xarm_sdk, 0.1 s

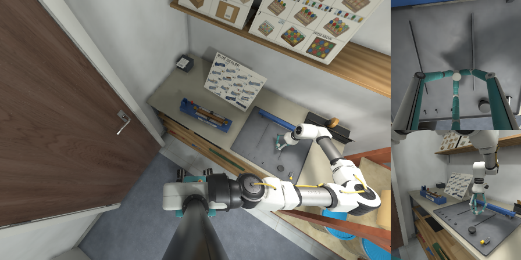R 315 -614 50, 1 0 -100, -94 -34 -1, 17, tips 0 -14 198, 14 9 199, -13 7 199. Base. Camera 42 -15 1100, 36 0 -93, -3 -100 -1
arm.set_servo_cartesian([315.3, -614.2, 49.9, -179.6, -0.2, -69.9])
arm.set_gripper_position(84)
arm.move_thumb(0.0, -13.5, 198.3)
arm.move_index(14.3, 8.6, 198.8)
arm.move_middle(-12.8, 7.4, 198.9)
base.move(0.0, 0.0, 0.0)

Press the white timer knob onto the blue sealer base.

arm.set_servo_cartesian([340.3, -561.8, 61.0, -179.8, 0.1, -69.8])
arm.set_gripper_position(11)
arm.move_thumb(0.0, -3.3, 195.1)
arm.move_index(-2.0, -1.1, 192.8)
arm.move_middle(2.8, -1.4, 192.9)
base.move(0.0, -0.1, 0.0)
